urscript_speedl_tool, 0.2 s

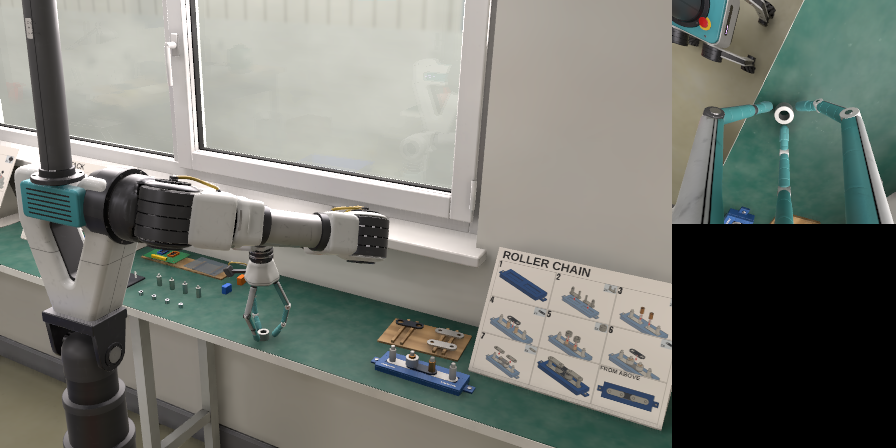R -176 874 1539, 0 100 0, 50 0 86, 40, tips 0 -27 200, 23 13 200, -22 13 200. Base. Camera 893, 0 35 94, 100 -1 0

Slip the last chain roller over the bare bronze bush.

speedl(in_tool([0.000, 0.000, 0.000, 0.00, 0.00, 0.00]), a=5)
rq_move(197)
set_thumb([0.000, 0.000, 0.000])
set_index([0.000, 0.000, 0.000])
set_middle([0.000, 0.000, 0.000])
set_base([0.000, 0.000, 0.00])
